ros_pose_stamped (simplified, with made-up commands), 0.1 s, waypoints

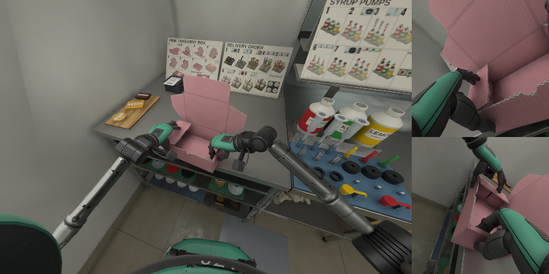R 431 16 53, 6 13 -99, 46 87 14, 3, tips 13 35 124, 26 52 125, 5 55 125, -10 45 57, -22 42 51. L 486 208 66, 38 -3 -92, -91 15 -38, 94, tips 15 1 125, 25 -109 123, 7 -108 123, -10 -42 59, -21 -40 53. Base. Head 7 42. Camera 116 17 508, 68 8 -73, 12 -99 -1
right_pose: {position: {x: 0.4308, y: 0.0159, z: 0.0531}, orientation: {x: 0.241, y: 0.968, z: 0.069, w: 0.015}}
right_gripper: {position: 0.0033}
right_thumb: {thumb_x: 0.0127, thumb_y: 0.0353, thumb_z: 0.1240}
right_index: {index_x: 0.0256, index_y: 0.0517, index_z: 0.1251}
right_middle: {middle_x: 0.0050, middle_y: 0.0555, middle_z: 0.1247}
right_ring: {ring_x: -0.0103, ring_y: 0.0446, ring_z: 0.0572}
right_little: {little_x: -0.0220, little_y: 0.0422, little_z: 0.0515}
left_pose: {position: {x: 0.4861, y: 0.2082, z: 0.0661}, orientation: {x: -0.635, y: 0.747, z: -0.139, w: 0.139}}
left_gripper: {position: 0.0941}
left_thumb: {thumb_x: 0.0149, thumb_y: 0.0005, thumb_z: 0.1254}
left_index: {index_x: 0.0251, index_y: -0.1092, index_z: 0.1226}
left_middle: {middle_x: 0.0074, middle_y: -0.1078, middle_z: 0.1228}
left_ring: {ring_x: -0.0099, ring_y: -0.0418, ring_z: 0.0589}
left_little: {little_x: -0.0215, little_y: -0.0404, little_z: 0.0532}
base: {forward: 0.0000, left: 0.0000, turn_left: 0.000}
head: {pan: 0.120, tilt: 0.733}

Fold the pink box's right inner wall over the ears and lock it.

right_pose: {position: {x: 0.4317, y: 0.0141, z: 0.0524}, orientation: {x: 0.246, y: 0.958, z: 0.147, w: 0.028}}
right_gripper: {position: 0.0000}
right_thumb: {thumb_x: 0.0188, thumb_y: 0.0678, thumb_z: 0.1081}
right_index: {index_x: 0.0199, index_y: 0.0373, index_z: 0.1174}
right_middle: {middle_x: 0.0050, middle_y: 0.0426, middle_z: 0.1170}
right_ring: {ring_x: -0.0104, ring_y: 0.0431, ring_z: 0.0569}
right_little: {little_x: -0.0216, little_y: 0.0422, little_z: 0.0514}
left_pose: {position: {x: 0.4854, y: 0.2103, z: 0.0466}, orientation: {x: -0.638, y: 0.753, z: -0.107, w: 0.116}}
left_gripper: {position: 0.0780}
left_thumb: {thumb_x: 0.0146, thumb_y: -0.0024, thumb_z: 0.1258}
left_index: {index_x: 0.0235, index_y: -0.0965, index_z: 0.1269}
left_middle: {middle_x: 0.0061, middle_y: -0.0945, middle_z: 0.1256}
left_ring: {ring_x: -0.0099, ring_y: -0.0418, ring_z: 0.0590}
left_little: {little_x: -0.0212, little_y: -0.0404, little_z: 0.0532}
base: {forward: 0.0002, left: -0.0004, turn_left: 0.000}
head: {pan: 0.127, tilt: 0.729}
